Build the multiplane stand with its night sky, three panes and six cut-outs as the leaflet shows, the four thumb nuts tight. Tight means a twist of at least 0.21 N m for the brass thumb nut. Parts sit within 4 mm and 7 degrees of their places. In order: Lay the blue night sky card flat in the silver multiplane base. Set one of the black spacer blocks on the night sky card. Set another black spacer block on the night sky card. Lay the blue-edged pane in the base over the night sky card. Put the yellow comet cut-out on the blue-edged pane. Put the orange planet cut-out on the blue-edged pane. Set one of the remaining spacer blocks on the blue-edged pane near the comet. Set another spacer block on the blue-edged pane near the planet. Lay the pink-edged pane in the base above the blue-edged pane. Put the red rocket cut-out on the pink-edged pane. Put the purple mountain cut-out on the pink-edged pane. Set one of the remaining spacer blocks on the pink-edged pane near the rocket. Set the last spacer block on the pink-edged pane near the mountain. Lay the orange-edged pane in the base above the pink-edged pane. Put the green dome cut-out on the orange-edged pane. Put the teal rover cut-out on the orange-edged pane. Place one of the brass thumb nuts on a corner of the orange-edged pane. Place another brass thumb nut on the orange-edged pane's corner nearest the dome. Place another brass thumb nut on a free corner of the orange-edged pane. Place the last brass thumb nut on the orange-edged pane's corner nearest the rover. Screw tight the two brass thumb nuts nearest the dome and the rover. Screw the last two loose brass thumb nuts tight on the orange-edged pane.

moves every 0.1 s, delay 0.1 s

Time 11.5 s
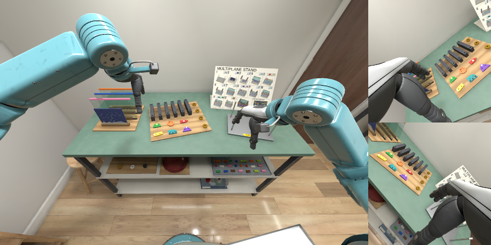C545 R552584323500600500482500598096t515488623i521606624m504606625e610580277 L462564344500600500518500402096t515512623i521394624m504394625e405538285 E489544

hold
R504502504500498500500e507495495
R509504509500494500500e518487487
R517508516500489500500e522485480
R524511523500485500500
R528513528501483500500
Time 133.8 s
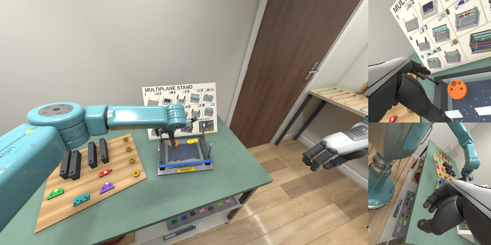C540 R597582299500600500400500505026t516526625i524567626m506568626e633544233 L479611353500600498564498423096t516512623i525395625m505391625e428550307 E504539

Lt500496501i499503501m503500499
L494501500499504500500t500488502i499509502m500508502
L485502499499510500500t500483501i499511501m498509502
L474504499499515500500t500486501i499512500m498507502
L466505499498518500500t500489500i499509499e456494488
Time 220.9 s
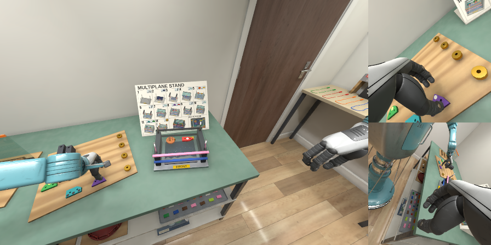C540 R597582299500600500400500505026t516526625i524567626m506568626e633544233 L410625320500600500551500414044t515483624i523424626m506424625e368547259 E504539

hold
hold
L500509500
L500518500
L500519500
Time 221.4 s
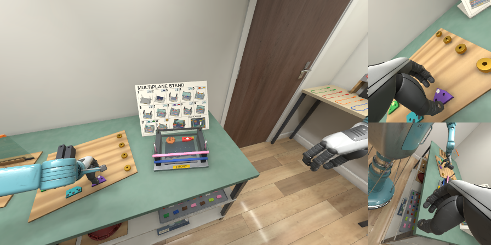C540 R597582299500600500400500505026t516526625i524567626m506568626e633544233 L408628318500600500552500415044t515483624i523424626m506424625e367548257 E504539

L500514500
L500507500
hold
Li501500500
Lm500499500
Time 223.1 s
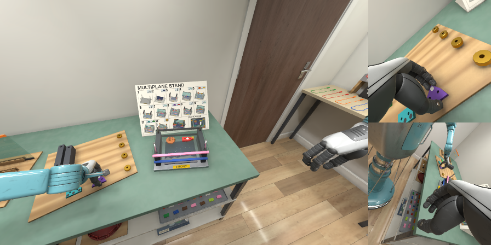C540 R597582299500600500400500505026t516526625i524567626m506568626e633544233 L408634318500600500552500415031t515480625i524434626m506433625e368550259 E504539

hold
hold
hold
L501494502
L505485505499501500500
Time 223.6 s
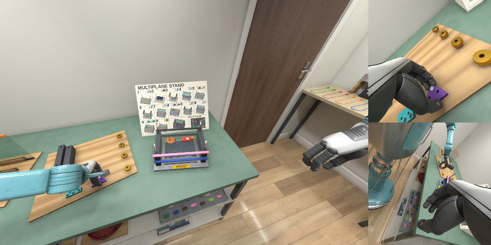C540 R597582299500600500400500505026t516526625i524567626m506568626e633544233 L408634318500600500552500415030t515479624i524434625m506433625e368550259 E504539

L515476516499503500500
L526472526499505500500e510490526
L532471532499506500500
L533471533499506499500
L535472531499506499500
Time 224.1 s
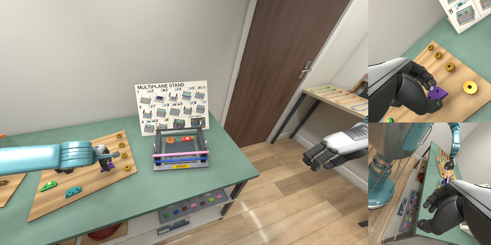C540 R597581299500600500400500505026t516526625i524567626m506568626e633544232 L419620329500600498546498411030t515478624i524434625m506433625e372546268 E504539

L536472528499506499500
L539473526500505499500t500493499m500504499
L541475523501505499500
L543477519501505500500e530488530
L546477517501505500500e531487528
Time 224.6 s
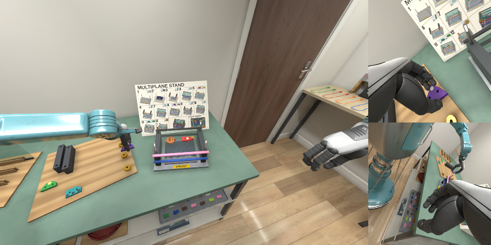C540 R597581299500600500400500505026t516526625i524567626m506568626e633544233 L441606343502600498536497407030t515479624i524434625m506433625e384541284 E504539

L548478515502505499500e533489526
L549480513502505499500e533490523
L548487512502506499500e534494521
L547495511502508499500e535498519
L546510510500510499500
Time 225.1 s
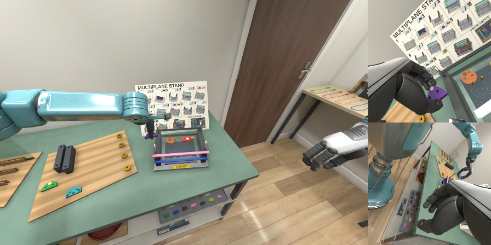C540 R597582299500600500400500505026t516526625i524567626m506568626e633544233 L467597350503600500526500403030t515479624i524434625m506433625e403535298 E504539

L544520509499511498500
L536522507499511498500
L527519505500509499500
L515511503500505499500
L505504501
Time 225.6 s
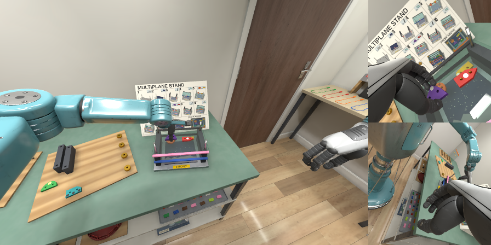C540 R597582299500600500400500505026t516526625i524567626m506568626e633544233 L486606354504600498508498400030t515479624i524434625m506433625e418541305 E504539

hold
hold
L501502500500500502500
L502503501500500503500
L501503501
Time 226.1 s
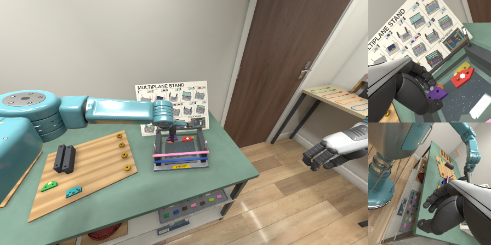C540 R597582299500600500400500505026t516526625i524567626m506568626e633544233 L487606354503600498508498400030t515479624i524434625m506433625e419542305 E504539

L499503501
hold
L499501500
L500501499
L501501499
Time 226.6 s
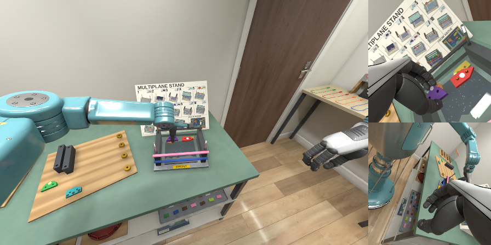C540 R597582299500600500400500505026t516526625i524567626m506568626e633544233 L487608354502600498508498400030t515479624i524434625m506433625e420542305 E504539

hold
L501500501
hold
L500501501
L499503500
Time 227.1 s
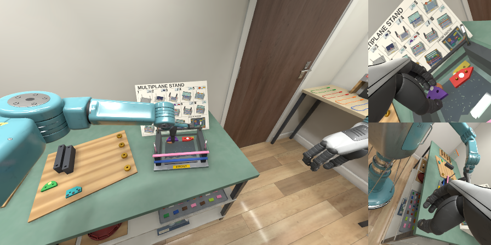C540 R597582299500600500400500505026t516526625i524567626m506568626e633544233 L487608354502600498508498400030t515479624i524434625m506433625e421542306 E504539

L500505500
L500505500
L500504499e503498501
L500503499e503498501
L500501500
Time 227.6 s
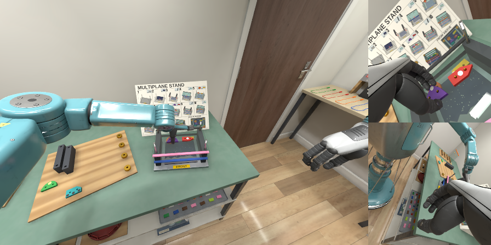C540 R597582299500600500400500505026t516526625i524567626m506568626e633544233 L487610354502600498508498400030t515479624i524434625m506433625e421543306 E504539

hold
hold
Lt500497500i500502500m500502500
Lt500499500i500501500m500501500
Lt500501500i500499500m500499500
Lt500501500i500498500m500498500
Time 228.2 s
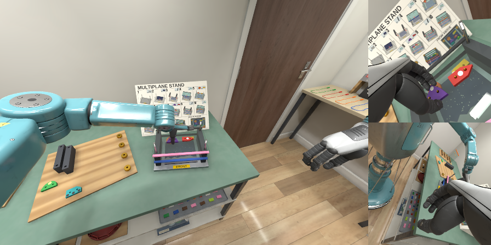C540 R597582299500600500400500505026t516526625i524567626m506568626e633544233 L487610354502600498508498400031t515480624i525434625m506433625e421543306 E504539

Lt500502500i500497500m500497500
Lt500503500i500496500m500496500
Lt500504500i500494500m500495500
Lt500501500m500495500
Lt500499500i500496500m500496500
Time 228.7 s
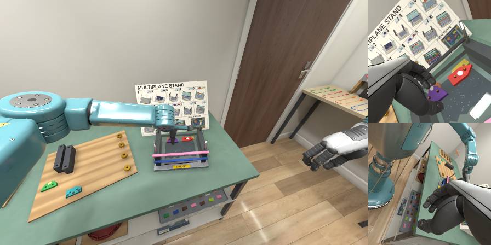C540 R597582299500600500400500505026t516526625i524567626m506568626e633544233 L487610354502600498508498400040t515483624i525429625m506428625e421543306 E504539

Li500497500
Lm500498501
Li500499500
L500494500
L500482500i500502500
L495474499500501500500i500499500m500499500
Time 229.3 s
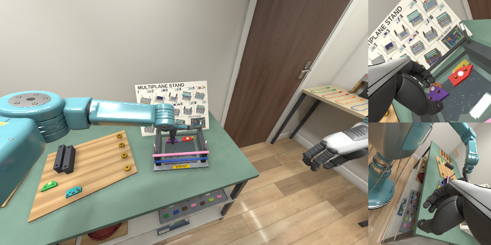C540 R597582299500600500400500505026t516526625i524567626m506568626e633544233 L487608354502600498508498400042t515482624i525426625m506425626e421542306 E504539

L486474497500504501500
L473483494500507501500
L460498491500511500500i499500500e456496482
L452508489500513500500i499500500e449500475
L450510488500514500500e451504471
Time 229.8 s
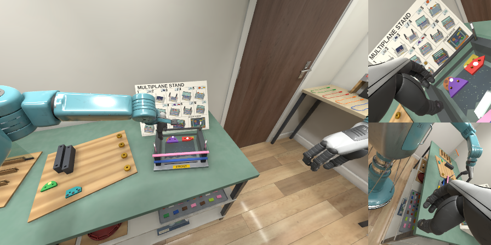C540 R597582299500600500400500505026t516526625i524567626m506568626e633544233 L473600351501600498495498400042t515482624i524425625m506424626e407537301 E504539

L451510489500514500500e453505467
L451511489500514500500e458505465
L451510489500514500500
L450510488500514500500
L450511488500514500500
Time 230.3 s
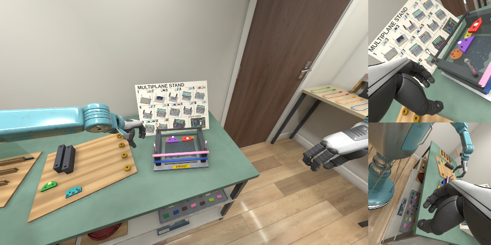C540 R597582299500600500400500505026t516526625i524567626m506568626e633544233 L446606345501600499469499405042t515482624i524425625m506424626e383539283 E504539

L451511489500514500500
L451510489500513500500
L450510489500514501500
L450511489500514501500
L450511489500514501500
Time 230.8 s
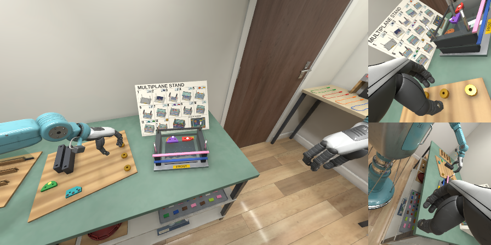C540 R597582299500600500400500505026t516526625i524567626m506568626e633544233 L419611340501600499446499416042t515482624i524425625m506424626e370543263 E504539

L451510489500515500500
L451510489500515500500
L451510489501514501500
L451510489501514501500
L451510488500515500500
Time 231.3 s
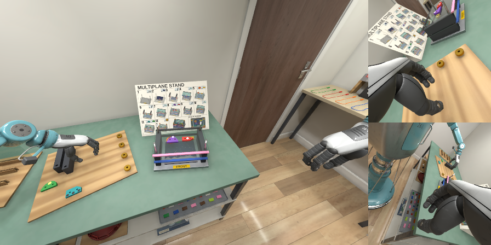C540 R597582299500600500400500505026t516526625i524567626m506568626e633544233 L392617334500600500427500432042t515482624i524425625m506424626e366545253 E504539

L451510489500515500500
L456509490500513501500e504501514
L465507492500510501500
L476504496501507501500
L489503498
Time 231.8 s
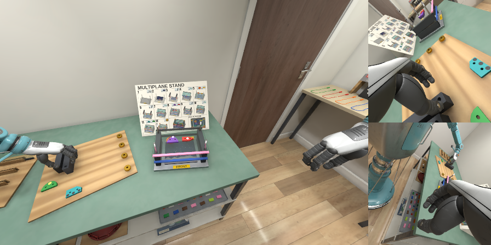C540 R597582299500600500400500505026t516526625i524567626m506568626e633544233 L369621329500600500413500450042t515482624i524425625m506424626e368546258 E504539

hold
hold
L500510500
L500520500
L500521500
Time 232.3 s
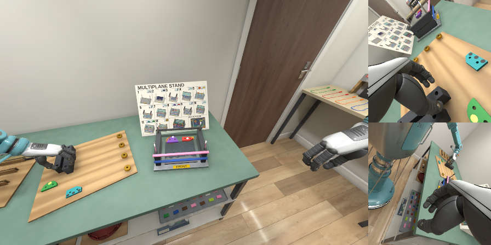C540 R597582299500600500400500505026t516526625i524567626m506568626e633544233 L368625329500600500412500452042t515482624i524425625m506424626e368548260 E504539

L500516500
L500509499
hold
hold
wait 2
Lt500497500i500502500m500503500
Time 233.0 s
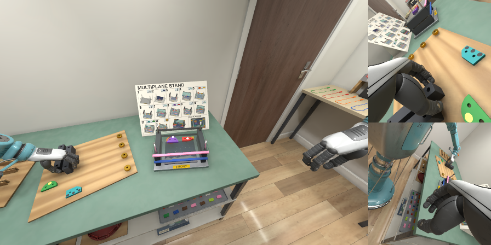C540 R597582299500600500400500505026t516526625i524567626m506568626e633544233 L368630328500600500412500452042t515482624i524425625m506424626e370550262 E504539

Lt500495500i500504500m500506500
Lt500495500i500504500
Lt500495500i500504500m500506500
Lt500496500i500504500m500506500
Lt500496500i500504500m500506500
Lt500495500i500504500m500506500
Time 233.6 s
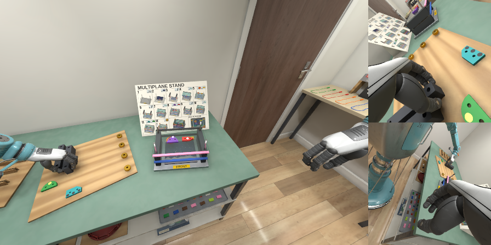C540 R597582299500600500400500505026t516526625i524567626m506568626e633544233 L368630328500600500412500452029t515476624i524431625m506433626e370550262 E504539

Lt500495500i500504500m500506500
Lt501500500i500504500m500501499
Li500504500m500500499
Lt500500499i500504500
Li500502500
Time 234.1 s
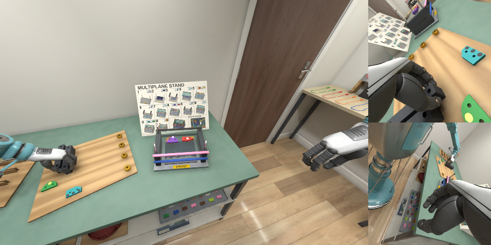C540 R597582299500600500400500505026t516526625i524567626m506568626e633544233 L368630328500600500412500452023t515474625i524437625m507436626e370550262 E504539

Lt500490498i500502499m500504499
Lt501482496i499505498m499508497
Lt502477493i498509497m499510496
hold
Li499511497m500511496
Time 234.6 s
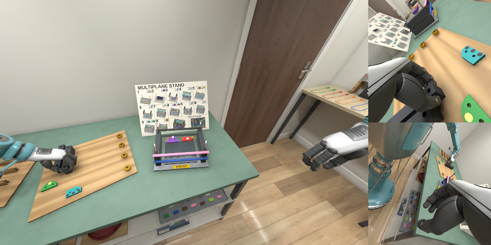C540 R597582299500600500400500505026t516526625i524567626m506568626e633544233 L368630328500600500412500452019t515471624i524437625m506437625e370550262 E504539

Lt502480494
hold
L501500501
L504500502
L507500504
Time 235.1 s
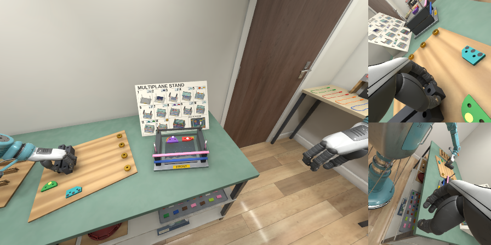C540 R597582299500600500400500505026t516526625i524567626m506568626e633544233 L368630329500600500412500452019t516471624i524438625m507438625e370550262 E504539

L511500507
L514500508
L512500507
L509500505
L505500503
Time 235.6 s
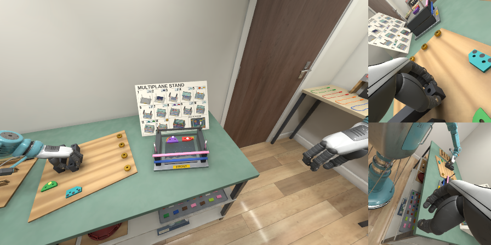C540 R597582299500600500400500505026t516526625i524567626m506568626e633544233 L374630332500600500412500452019t516471624i524438625m507438625e370550263 E504539

hold
hold
hold
Lt501489497i499505498m499505498
Lt501500500i500500501m500501500
Lt500501500i500499500m500499500
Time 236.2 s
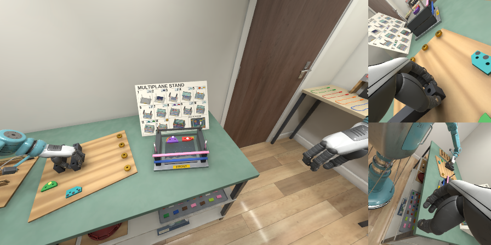C540 R597582299500600500400500505026t516526625i524567626m506568626e633544233 L375630332500600500412500452019t516472624i524438625m507438625e370550264 E504539

Lt500501500i500498500m500498500
Lt500501500m500497500
Lt500502500i500497500m500497500
Lt500508500i500492500m500491500
Lt499506500
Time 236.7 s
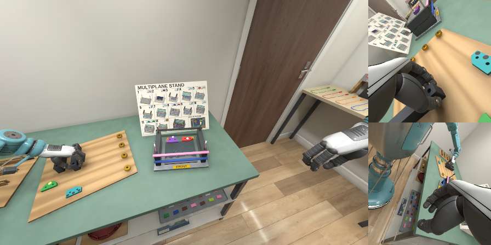C540 R597582299500600500400500505026t516526625i524567626m506568626e633544233 L375630332500600500412500452025t516474625i524435626m507434626e370550264 E504539

Lt499503500m500495500
hold
hold
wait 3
L499500502
L497500505
